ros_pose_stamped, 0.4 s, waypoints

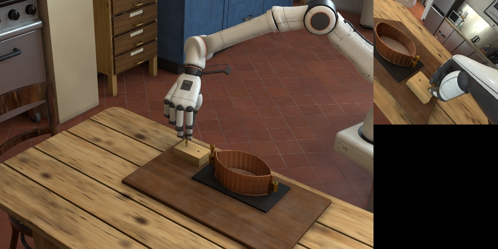R 627 -378 104, 6 4 -100, 82 57 8, 4, tips 22 53 176, 34 78 178, 9 79 178, -14 57 91, -30 56 82. Base. Camera 1566 888 1055, -51 -69 -50, -81 58 3
pose: {position: {x: 0.6265, y: -0.3782, z: 0.1045}, orientation: {x: 0.463, y: 0.885, z: 0.033, w: 0.019}}
gripper: {position: 0.0040}
thumb: {thumb_x: 0.0218, thumb_y: 0.0530, thumb_z: 0.1762}
index: {index_x: 0.0339, index_y: 0.0776, index_z: 0.1782}
middle: {middle_x: 0.0088, middle_y: 0.0790, middle_z: 0.1782}
ring: {ring_x: -0.0141, ring_y: 0.0572, ring_z: 0.0911}
little: {little_x: -0.0301, little_y: 0.0563, little_z: 0.0818}
base: {forward: 0.0000, left: 0.0000, turn_left: 0.000}

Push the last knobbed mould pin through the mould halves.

pose: {position: {x: 0.6273, y: -0.3782, z: 0.1130}, orientation: {x: 0.463, y: 0.885, z: 0.033, w: 0.020}}
gripper: {position: 0.0000}
thumb: {thumb_x: 0.0223, thumb_y: 0.0651, thumb_z: 0.1722}
index: {index_x: 0.0319, index_y: 0.0706, index_z: 0.1762}
middle: {middle_x: 0.0088, middle_y: 0.0720, middle_z: 0.1752}
ring: {ring_x: -0.0138, ring_y: 0.0582, ring_z: 0.0848}
little: {little_x: -0.0299, little_y: 0.0577, little_z: 0.0768}
